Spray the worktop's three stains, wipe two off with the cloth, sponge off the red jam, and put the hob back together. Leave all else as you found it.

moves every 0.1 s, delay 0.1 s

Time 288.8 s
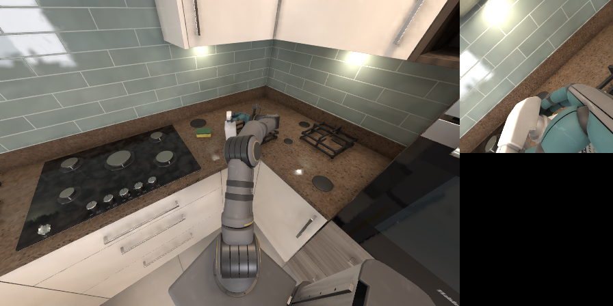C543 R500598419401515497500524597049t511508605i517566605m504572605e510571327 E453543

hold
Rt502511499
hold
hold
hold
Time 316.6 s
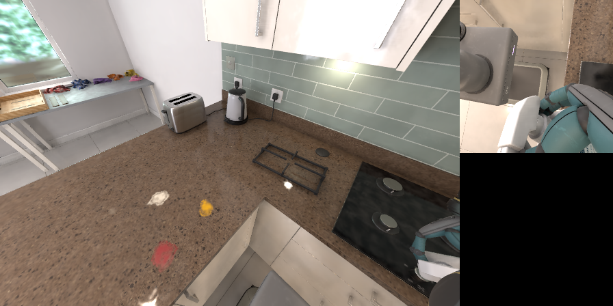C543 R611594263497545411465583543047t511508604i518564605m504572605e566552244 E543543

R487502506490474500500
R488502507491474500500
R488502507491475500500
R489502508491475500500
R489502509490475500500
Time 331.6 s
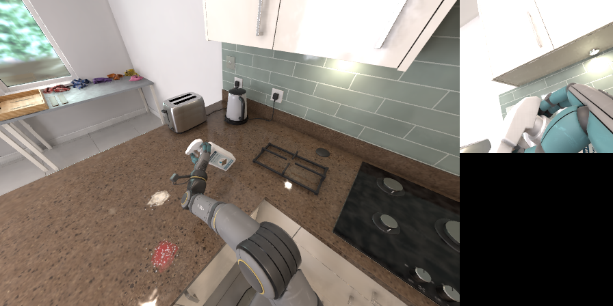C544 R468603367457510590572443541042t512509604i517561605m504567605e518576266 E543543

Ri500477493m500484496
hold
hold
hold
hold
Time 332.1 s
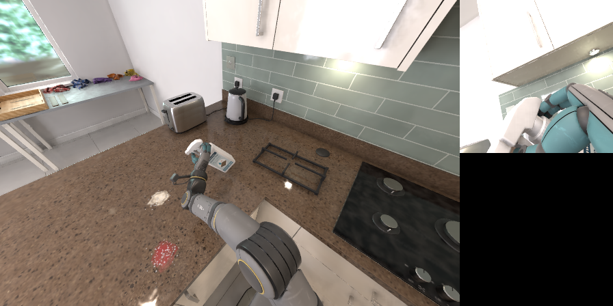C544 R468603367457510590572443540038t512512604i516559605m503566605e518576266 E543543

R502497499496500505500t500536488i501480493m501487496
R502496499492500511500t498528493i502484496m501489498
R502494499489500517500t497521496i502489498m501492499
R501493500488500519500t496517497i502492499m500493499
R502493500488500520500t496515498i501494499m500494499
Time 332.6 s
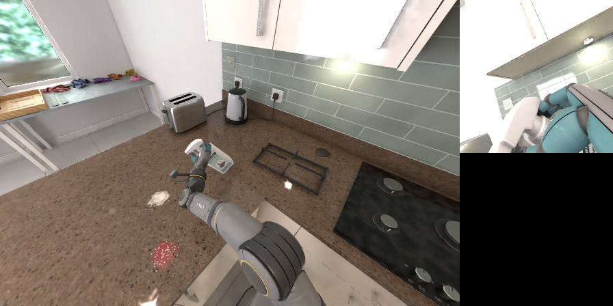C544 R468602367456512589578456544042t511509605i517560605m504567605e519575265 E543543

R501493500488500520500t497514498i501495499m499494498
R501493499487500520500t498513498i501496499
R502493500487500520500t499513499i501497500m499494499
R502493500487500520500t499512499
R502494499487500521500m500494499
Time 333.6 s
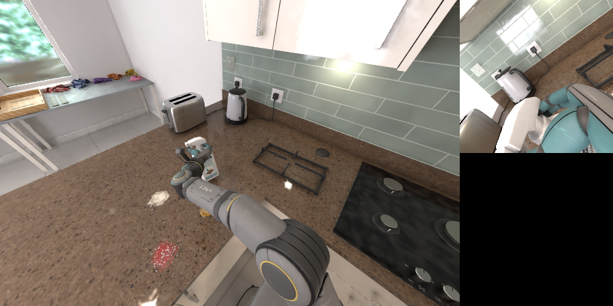C544 R468598367448515584585519549047t509506604i517561606m504569606e526568264 E543543

hold
R502498499t503511500
hold
R501498499500500501500i501498500m499494499
Rt503510500
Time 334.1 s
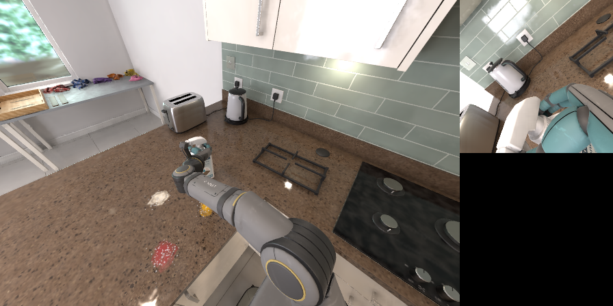C544 R468598367447515583583530547047t510506605i517562605m504569606e527567263 E543543

hold
hold
hold
R506500488503498494500t504513499i501496499m499493498
R510502476507496488500t504515499i500495499m499492498
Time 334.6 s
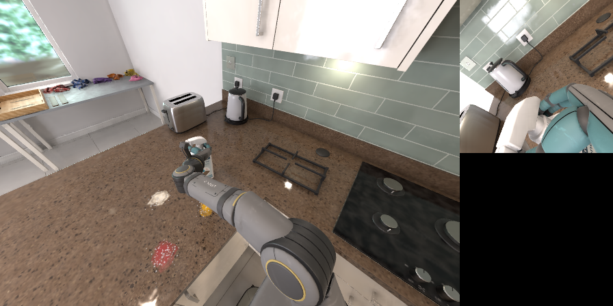C544 R468598367447515583583531547047t510507605i517562605m504570606e527567263 E543543

R514502466511494483500
R516503461513493480500
R516503460514493480500
R515504459514493480500
R515504459515493480500
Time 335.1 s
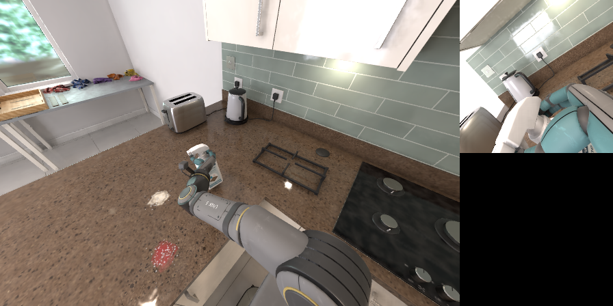C544 R472599354444515581582504556046t513507605i517562605m503569605e530560256 E543543

R515504459515493480500
R516503460516493480500
R515503460516493481500t499514499i502494500
R515503460517493481500
R515504460517493481500t497515498m500494499
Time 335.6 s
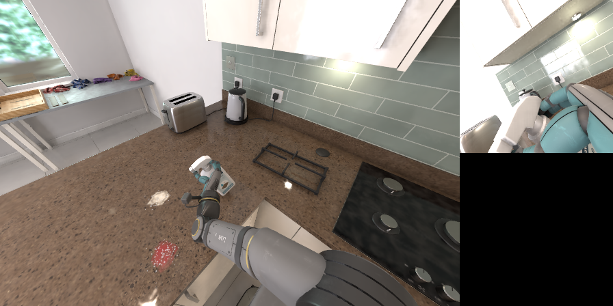C543 R477601339440513579574472561046t515507605i517562605m503568605e533555248 E543543

R515504460517493482500
R514503463516493483500t496515499
R510502473512495488500
hold
Rt495515498i501495499
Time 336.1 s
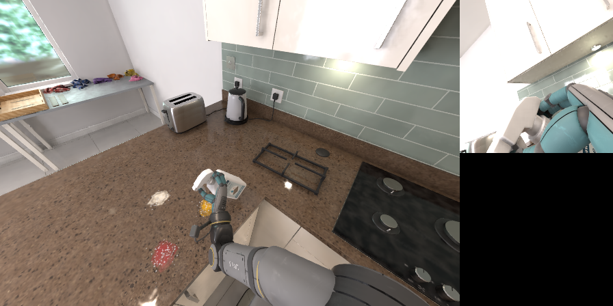C543 R482603325435510576560445559046t515506605i517561606m503567605e535553245 E543543

R502499498
hold
R502499499501500499500t494515498
hold
hold
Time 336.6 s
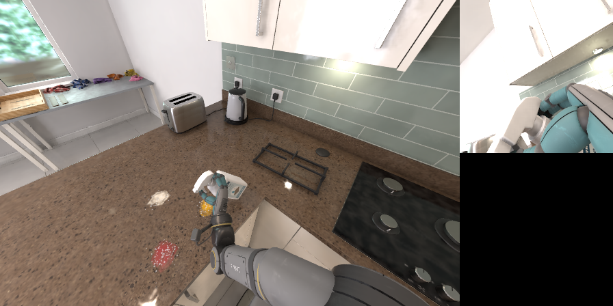C543 R482603324435510576559444558046t514506604i516561605m503567605e535553244 E543543

R501498500501500498500
hold
hold
hold
hold
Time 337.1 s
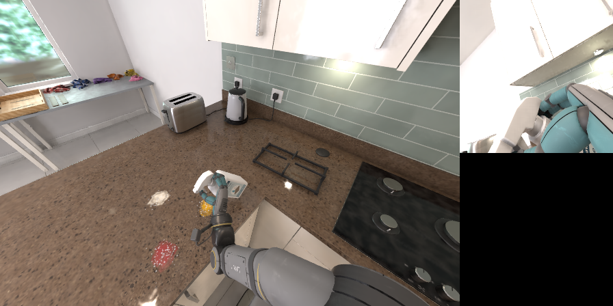C543 R482603324435510576559443558046t513506604i516561605m503567605e535553244 E543543

hold
hold
hold
hold
hold
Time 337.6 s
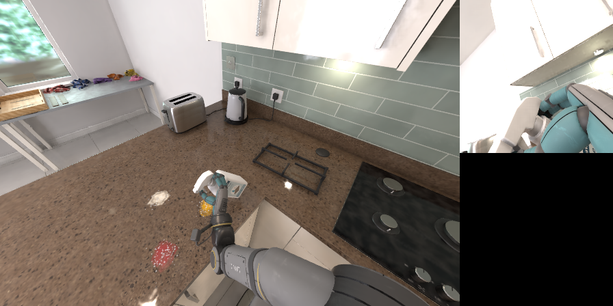C543 R482603324435510576559443558046t513506604i516561605m503567605e535553244 E543543

hold
hold
hold
Rt495520498i502493499m501494499
Rt497532494i501485497m501490498
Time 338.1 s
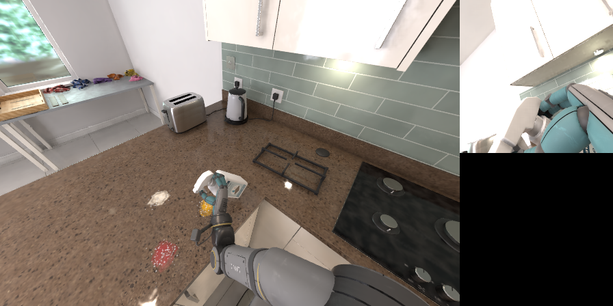C543 R482603324435510576559443558046t513506604i516561605m503567605e535553244 E543543

Rt499544486i501477492m501485496
Rt500543486i500477492
Ri500477492m500485496
Ri500478492
hold
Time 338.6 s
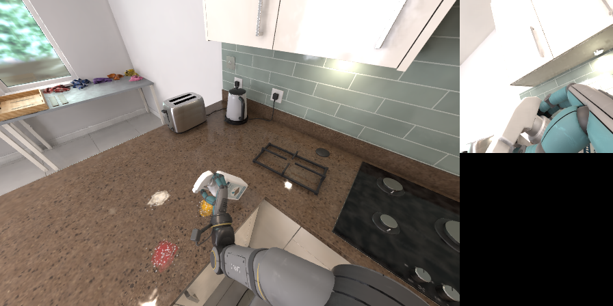C543 R482603324435510576559443558038t512512604i517559605m504565605e535553244 E543543

hold
hold
hold
R502498500496500504500t500536488i499480493m500487496
R502496500490500509500t498529492i500485496m500489497
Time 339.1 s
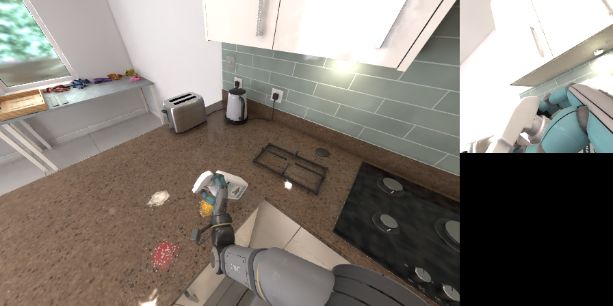C543 R482603324435510576559443558038t512512605i518559605m504565605e535553244 E543543

R502495500485500514500t497521495i501490497m500492498
R502494500483500516500t497517497i501492499m500494499
R502494499483500516500t497515498i501494499m500495499
R502493500483500516500t497514498i501495499
R502493500483500516500t497514499i501496500m499494499
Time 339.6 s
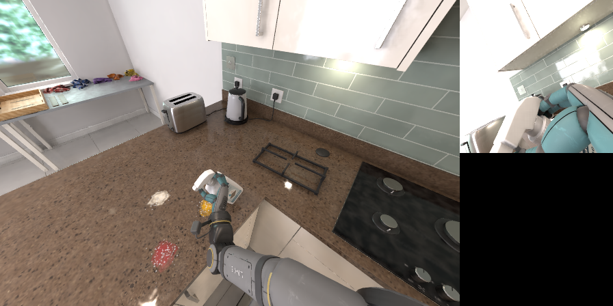C543 R482601324433513573567468567044t511507604i517560605m504567605e538550239 E543543

R502493500482500516500t498513499m499494499
R502494500482500516500t499513499i501496499
R502494500482500516500t499513499i501497499m500494499
R502494499482500517500
R501494499482500517500t500512500
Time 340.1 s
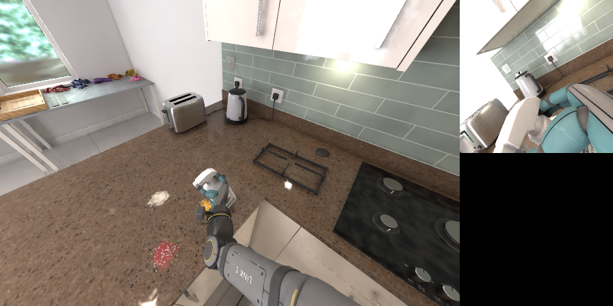C543 R482600324430515570571500571046t510506604i517561605m504568606e543548232 E543543

R501493499483500517500
R501494500484500515500
R502495500488500511500t502511500i501497500
hold
hold
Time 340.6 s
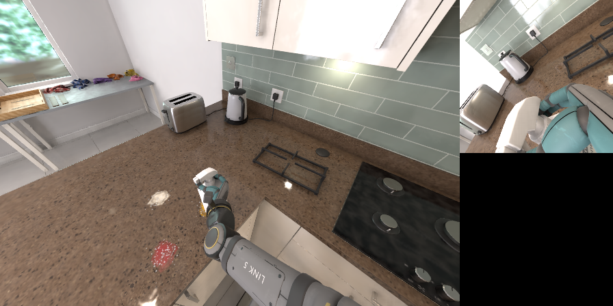C543 R482598324427515567568529567047t509506605i517561605m504569606e546547226 E543543

R502498500499500501500m499493499
Rt503511500
hold
hold
R501499499499500500500
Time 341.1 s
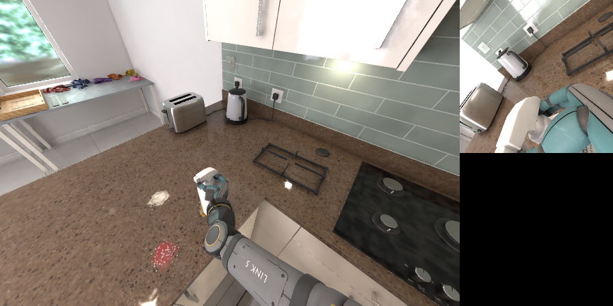C543 R482598324427515567568530567047t510507605i517562606m504569606e546547226 E543543

hold
R502499503t504514499i501496499m499492498
R504498516500501500500t505517498i501494499
R508498532501502500500t505518498
R510498549502503499500t503516498
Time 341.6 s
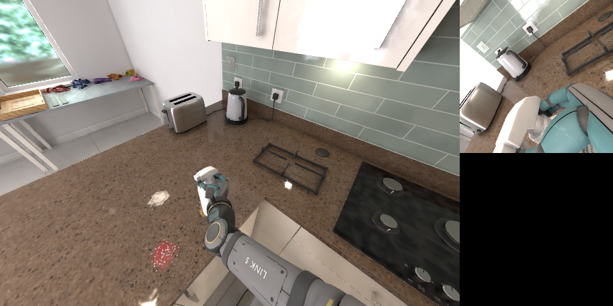C543 R483598328427515567568531567046t512507605i517562605m504569606e546547228 E543543

R513499561502503498500i500493499m499491498
R514498568502504498500
R515498571502504498500
R515498571502504498500
R515498571502504498500
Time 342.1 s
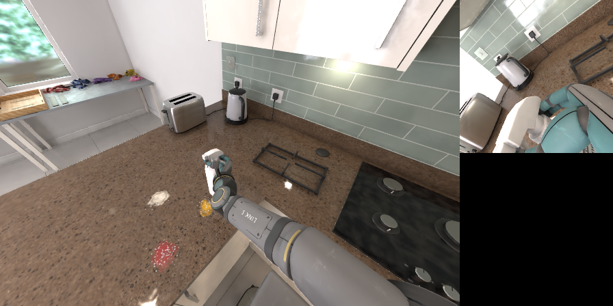C543 R486597350431515570571528564046t512507604i517562605m503569606e542550241 E543543

R514498571502504498500
R514498569502504498500
R513498562502504498500
R511498551
R508498533
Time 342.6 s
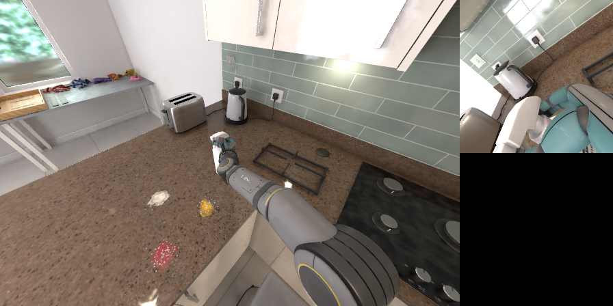C544 R491597376435515574575524561046t512507604i517562605m503569606e537559258 E543543

hold
R502498506
hold
R501498500
hold
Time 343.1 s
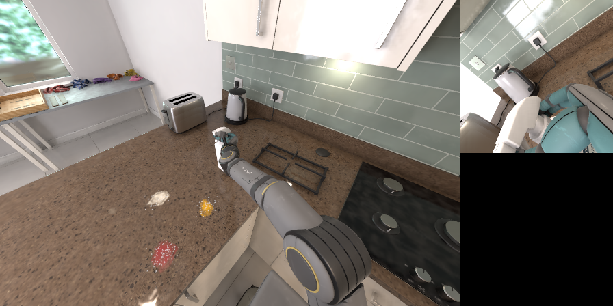C544 R492597383436515575576524561046t512507604i517562605m503569606e536564264 E543543

hold
hold
hold
R502507501504500502500
R501515502507500504500
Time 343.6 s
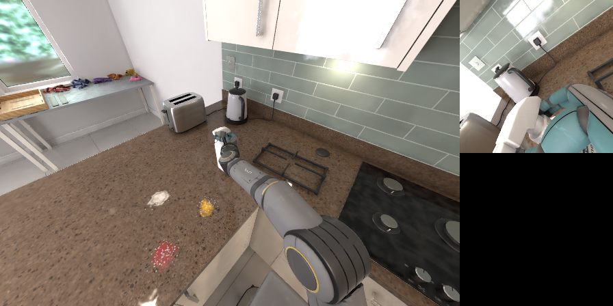C544 R492597383436514575576524561046t512507604i517562605m503569606e536564264 E543543

R501522503509499505500
R500522502509498506500
R500520501507498505500
R501516500
hold
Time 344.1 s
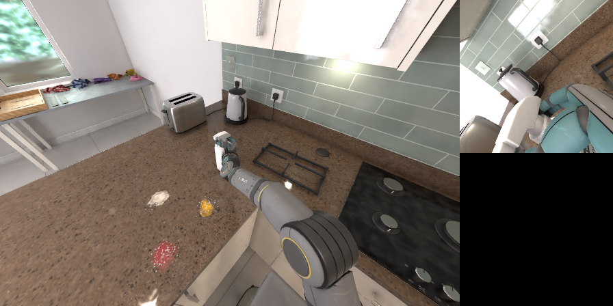C544 R492605384434503575574522564046t512507604i517562605m503569605e536568268 E543543

R501505499
R501501499501500500500t501516499i501493499
hold
hold
hold
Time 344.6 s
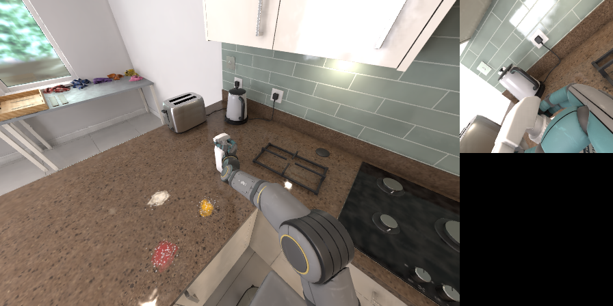C543 R492606384434501575573522564046t512507604i517561605m503569605e536569269 E543543

R502501500t500512499i501495499m500494499
R502502500t500504500i500499500m500498500
Rt500499500i500501500m500501500
Ri500502500m500502500
R501502501t500499500i500503500m500502500
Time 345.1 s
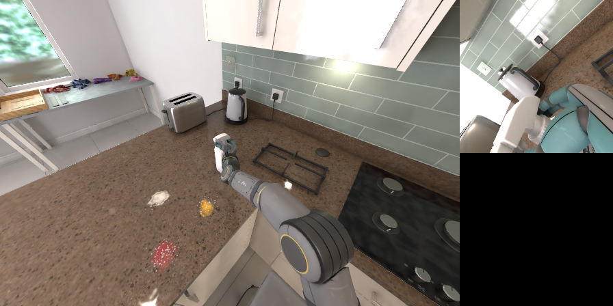C543 R492607384434501575573521564049t513504604i517561605m504569605e536569269 E543543

Rt499499500i500504500m500503500
Rt499496500i499509500m500506500
Rt499490500i499522500m500510500
Rt500485497i500523499m500514500
Rt500486496i501517498m500514500
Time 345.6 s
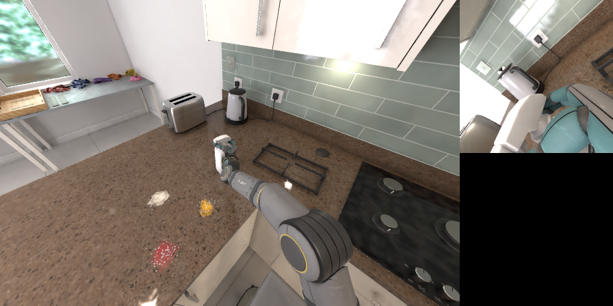C544 R492607384434501575573522564070t512495604i517577606m503578606e536569269 E543543

Rt501492497
R502499498t500499500
R508497491t500503502i500501500
R516495483t500504502
R524492474
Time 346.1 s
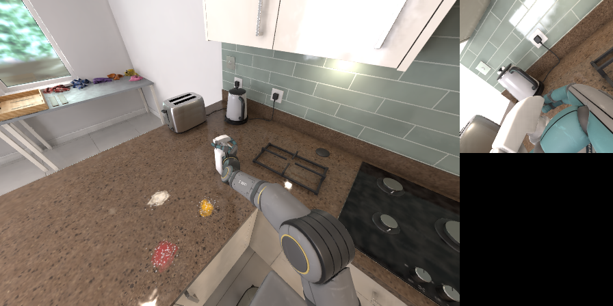C544 R493607383434501575573522564081t512487602i518590604m503590606e536569269 E543543

R529490468
R530488466
R529488468
R521490476
R513494486
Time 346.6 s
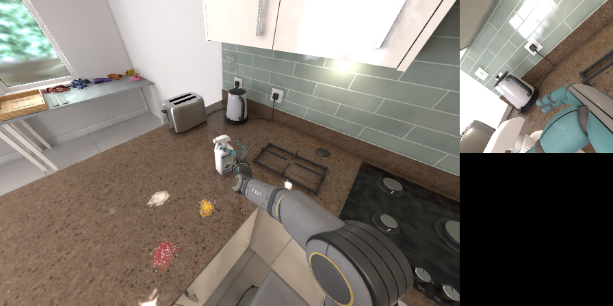C543 R503604372434501575573522564081t513489603i518589604m503590606e542559260 E543543

hold
hold
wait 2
E492500
E470500
E437500
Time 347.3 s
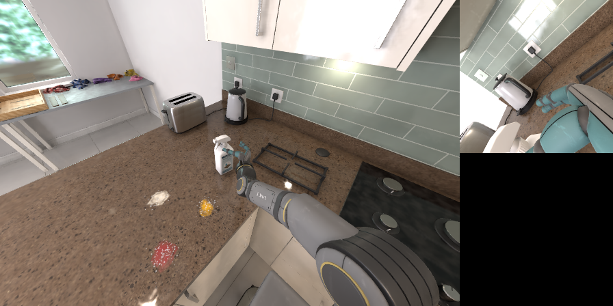C543 R504603369433501575573522565081t513489603i518589604m503590606e543557257 E543543

E403500
E376500
E363500
E366500
E385500
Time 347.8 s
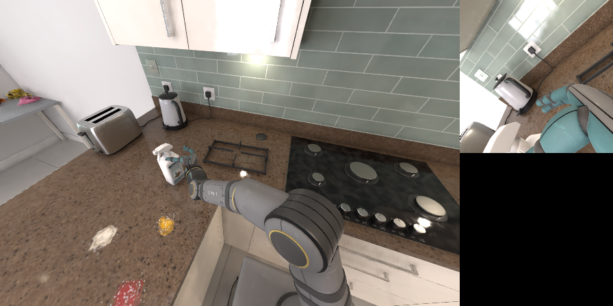C543 R439603355407501536535522591081t513489603i518589604m503590606e525557273 E515543

E418500
hold
hold
hold
hold
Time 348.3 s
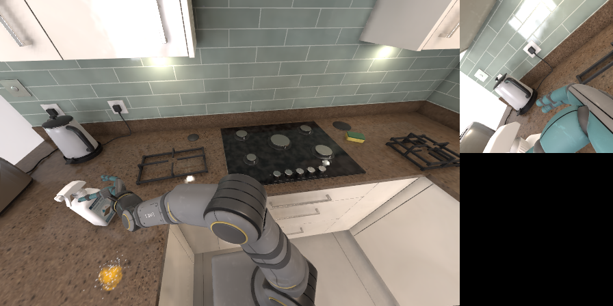C543 R391603317400501494494522597081t513489603i518589604m503590606e504557279 E491543

hold
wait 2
B500497500
B499487500
B497477500
B497475500
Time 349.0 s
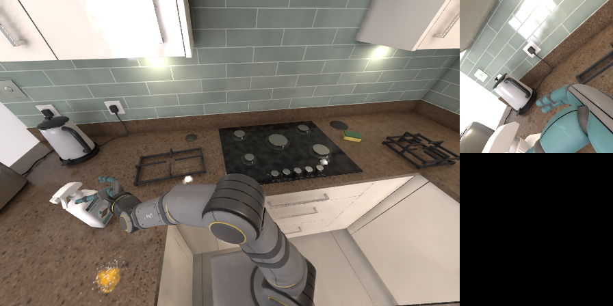C543 R391603317400502494494522597081t513489603i518589604m503590606e505557279 E491543

B498485501
B499496505
B497502515
B495503527
B493503539
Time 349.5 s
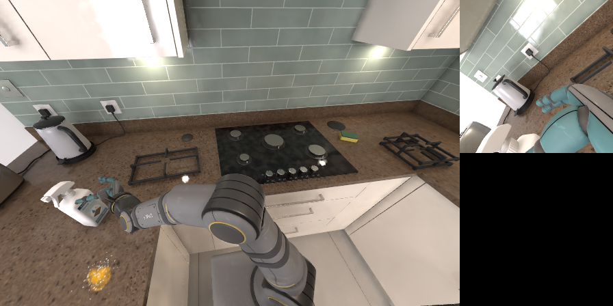C543 R391603317400502494494522597081t513489603i518589604m503590606e504557278 E491543

B491503549
B489504559
B487504567
B486505573
B486505578
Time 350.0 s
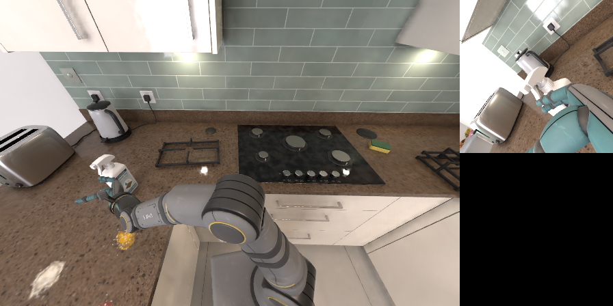C543 R391603317400502494494522597081t513489603i518589604m503590606e504557278 E491543

B485505582
B485505583
B485505582
B485505579
B486505575
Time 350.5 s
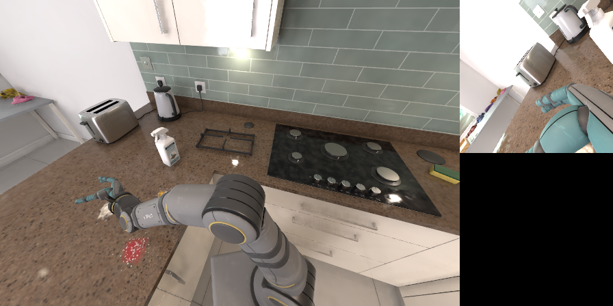C543 R391603317400501494494522597081t513489603i518589604m503590606e504557279 E491543

B487505569
B489504561
B490503552
B492503541
B494502530
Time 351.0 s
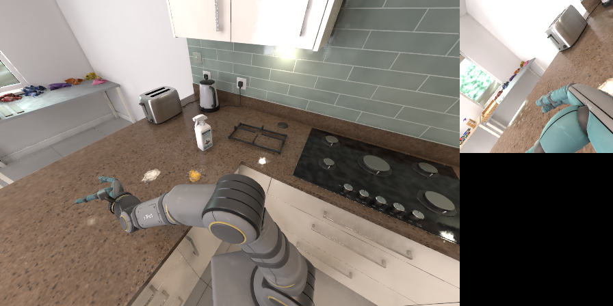C543 R391603317400501494494522597081t513489603i518589604m503590606e503557278 E491543

B497501518
B499501509
B500502509
B499503518
B497506530
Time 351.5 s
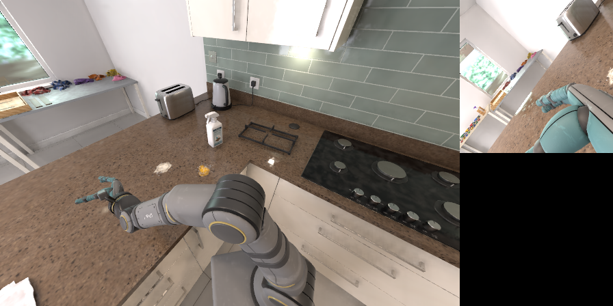C543 R391603317400501494494522597081t513489603i518589604m503590606e504557278 E491543

B496508542
B495510553
B495511563
B494513570
B493514576
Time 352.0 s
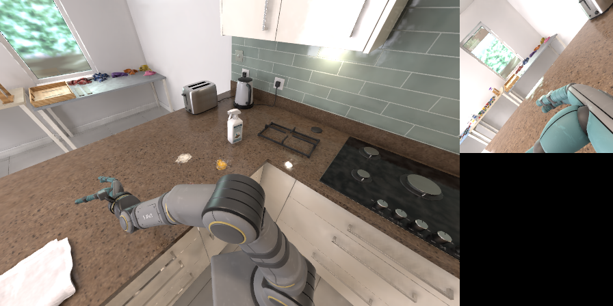C543 R391603317400501494494522597081t513489603i518589604m503590606e504557278 E491543

B492515579
B492515582
B493515582
B493515580
B493514576
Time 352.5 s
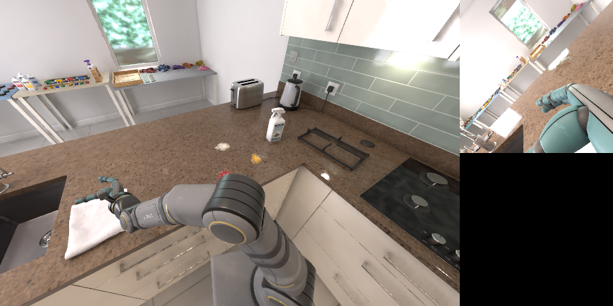C543 R391603317400502494494522597081t513489603i518589604m503590606e504557279 E491543

B493513571
B494512564
B495510555
B497508544
B498506533
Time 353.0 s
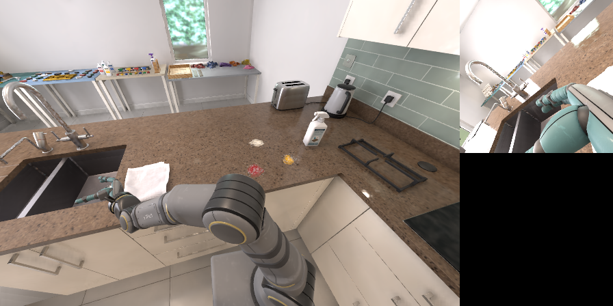C543 R391603317400502494494522597081t513489603i518589604m503590606e503557278 E491543

B498504521
B500502509
B509500502
B524500499
B540500499
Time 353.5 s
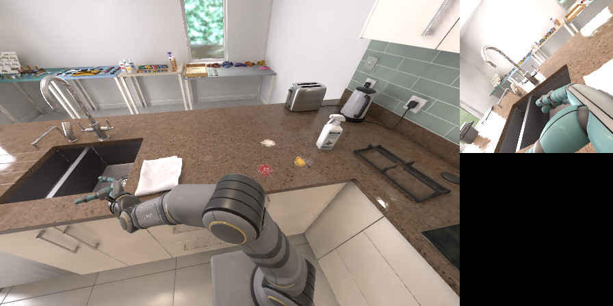C543 R391602317400501494494521598081t513489603i518589604m503590606e504557280 E491543

B551500499
B555500500
B551500500
B541500500
B525500500
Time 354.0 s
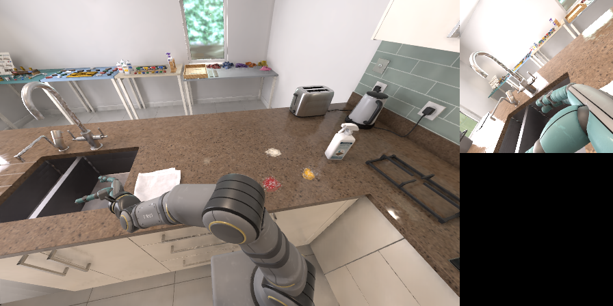C544 R391603317400501494494522597081t513489603i518589604m503590606e504557278 E491543

hold
hold
hold
hold
hold
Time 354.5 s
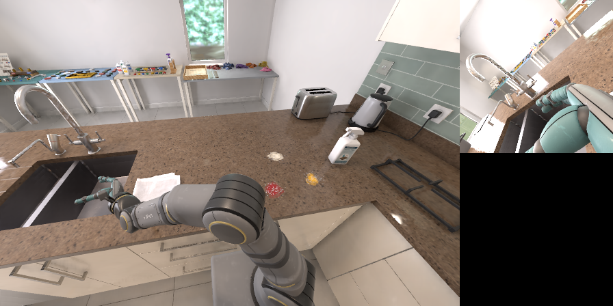C543 R391602317400501494494521597081t513489603i518589604m503590606e504557279 E491543

hold
hold
R503501507494504504500
R505503513488507508500
R507504519483510511500
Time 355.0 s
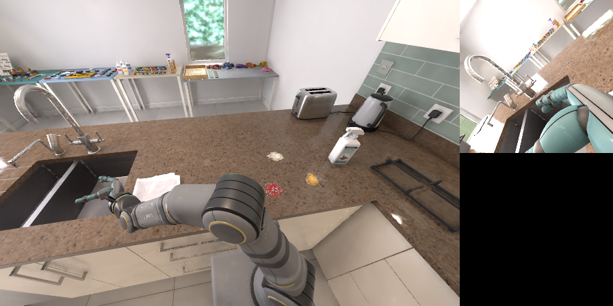C543 R391603318400500495495524597081t513489603i518589604m503590606e504557279 E491543

R509505521481511513500
R509505522481512514500
R510505522480512514500
R510505521480512515500
R511505520481512515500
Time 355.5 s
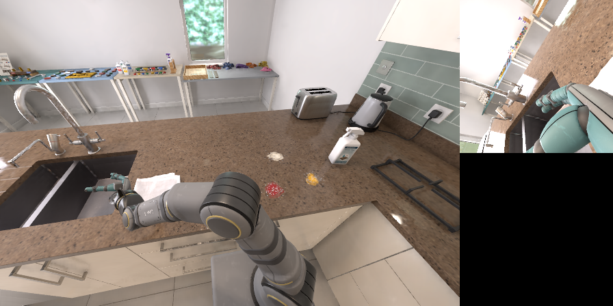C543 R394604327403482514503549587081t513489603i518589604m503590606e502559281 E491543

R511505520481512515500
R511504520481512515500
R512504520481512515500
R512504519482512515500
R512504518482512516500
